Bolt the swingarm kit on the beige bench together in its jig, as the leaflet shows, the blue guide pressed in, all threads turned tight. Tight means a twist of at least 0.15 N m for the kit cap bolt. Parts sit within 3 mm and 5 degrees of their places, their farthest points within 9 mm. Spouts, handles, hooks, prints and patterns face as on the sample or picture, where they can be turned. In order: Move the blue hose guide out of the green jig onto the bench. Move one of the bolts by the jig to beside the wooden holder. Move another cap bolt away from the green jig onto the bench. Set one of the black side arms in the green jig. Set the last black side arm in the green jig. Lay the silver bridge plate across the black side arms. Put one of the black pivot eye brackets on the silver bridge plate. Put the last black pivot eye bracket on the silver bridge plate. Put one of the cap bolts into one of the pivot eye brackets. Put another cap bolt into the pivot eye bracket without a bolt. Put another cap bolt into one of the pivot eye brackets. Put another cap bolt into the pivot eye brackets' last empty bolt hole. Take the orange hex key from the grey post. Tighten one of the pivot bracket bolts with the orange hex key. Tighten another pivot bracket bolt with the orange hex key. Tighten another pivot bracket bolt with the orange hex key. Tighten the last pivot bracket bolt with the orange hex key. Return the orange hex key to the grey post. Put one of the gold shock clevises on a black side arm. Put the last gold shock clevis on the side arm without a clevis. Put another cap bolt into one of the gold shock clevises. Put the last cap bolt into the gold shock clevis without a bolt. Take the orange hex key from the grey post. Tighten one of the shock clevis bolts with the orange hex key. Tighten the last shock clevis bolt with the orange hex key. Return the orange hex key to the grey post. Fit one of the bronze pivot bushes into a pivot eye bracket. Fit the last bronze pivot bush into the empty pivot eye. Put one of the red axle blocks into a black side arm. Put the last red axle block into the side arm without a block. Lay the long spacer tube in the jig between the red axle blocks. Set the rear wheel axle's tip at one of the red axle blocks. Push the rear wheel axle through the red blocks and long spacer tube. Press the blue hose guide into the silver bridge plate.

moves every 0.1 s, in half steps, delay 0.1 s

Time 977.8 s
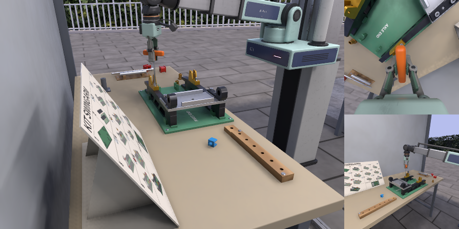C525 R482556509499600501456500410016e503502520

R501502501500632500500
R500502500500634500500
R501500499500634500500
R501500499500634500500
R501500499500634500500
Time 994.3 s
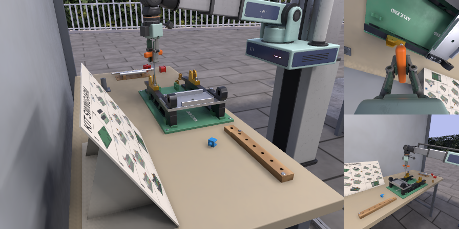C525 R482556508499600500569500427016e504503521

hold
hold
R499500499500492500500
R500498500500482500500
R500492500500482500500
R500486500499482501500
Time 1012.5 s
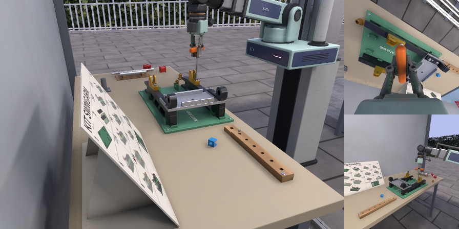C525 R526556524499600499573500432016e547504537

hold
hold
R500500500500490500500
R500498500500480500500
R500492500499480501500
R500486500499482501500
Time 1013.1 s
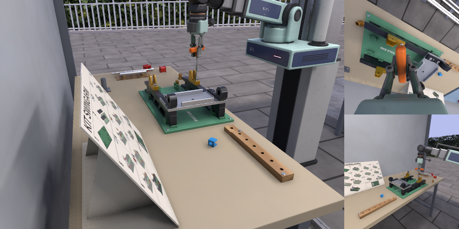C525 R526556523499600499575500433016e547504537

R500486500500452500500
R500492500500412500500
R501498499500380500500
R501500499500370500500
R501500499501368501500
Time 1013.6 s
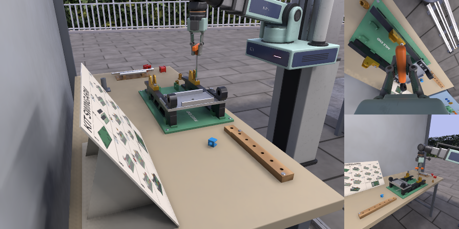C525 R527554523499600499596500474016e547502538

R501500501501366501500
R501500501500366500500
R501500501500366500500
R500500500500366500500
R501500501500366500500
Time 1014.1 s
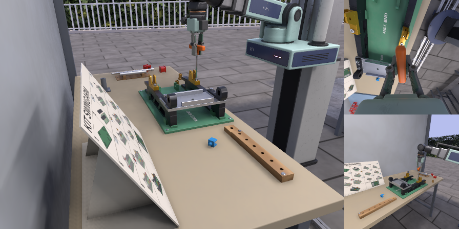C525 R527554523500600499575501567016e547502537

R501500501500364500500
R500500503500366500500
R499500501501366501500
R499502501501366501500
R500502500501364501500
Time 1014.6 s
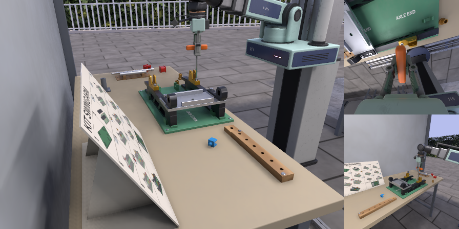C525 R527554524501600499484501599016e547502537

R500500500500364500500
R500500500500366500500
R499500501500366500500
R499500501500366500500
R499500501500366500500
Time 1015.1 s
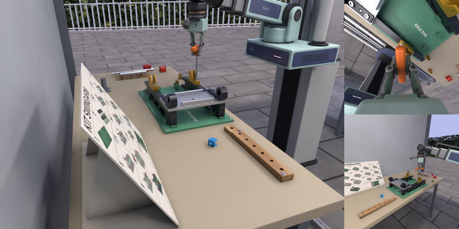C525 R527554524501600501408500539016e547502537

R499500499500366500500
R499500499500366500500
R499500499500364500500
R500500500500364500500
R500502500500366500500
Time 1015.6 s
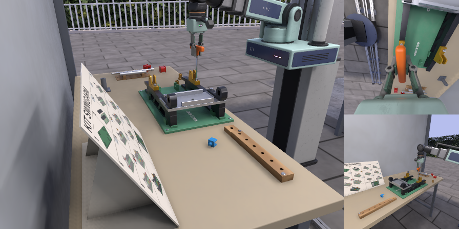C525 R526554524500600501418500443016e547502537

R500502500499374501500
R499502499499410501500
R500502500
R500506500500496500500
R500508500500524500500
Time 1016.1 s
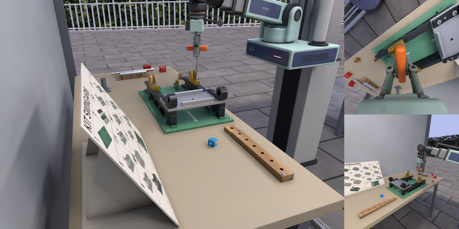C525 R526555524499600500483500401016e547503537

R500506500500564500500
R500502500500598500500
R500500500500624500500
R500500500500632500500
R500500500500634500500
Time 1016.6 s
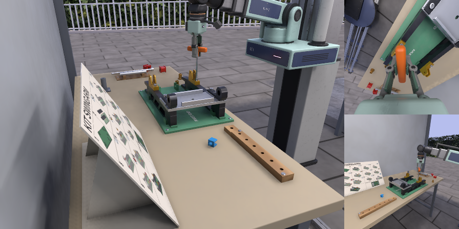C525 R526556524499600501438500421016e547504537

R501500499500634500500
R501500499500634500500
R501500499500634500500
R501500499499636501500
R500500500497636500500
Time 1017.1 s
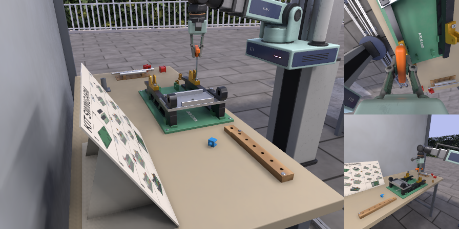C525 R527556524500600501400500510016e547504536

R500500500497634500500
R501500499497634500500
R500500497500634500500
R500500497500636500500
R500500497500634500500
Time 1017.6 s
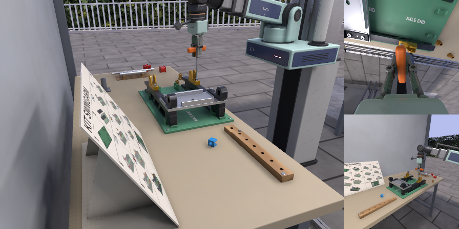C525 R527556524501600500455500589016e547504537

R500500500499634501500
R500500500499634501500
R499500499499636501500
R499500499500636500500
R499500499500634500500
